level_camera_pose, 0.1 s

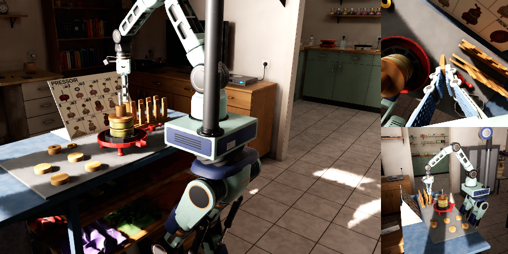R -302 370 1474, 0 100 1, -12 -1 99, 7. Base. Camera 1363, 0 33 94, 100 -1 0
R424592618500600501488499599007 B500500500

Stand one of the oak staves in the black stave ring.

R422590612499600500524500597000
